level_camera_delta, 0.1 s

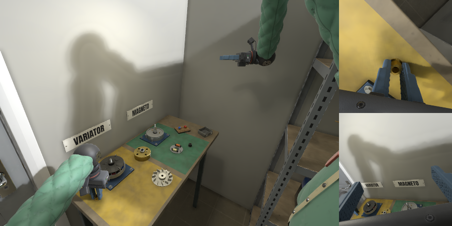R 294 106 902, -99 7 15, 16 14 98, 110. L -274 606 439, 0 100 0, -100 0 5, 16. Base. Camera 624, 2 44 90, 100 -4 0

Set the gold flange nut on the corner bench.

R500500500500500500500 L500501500500500500526 B500500500
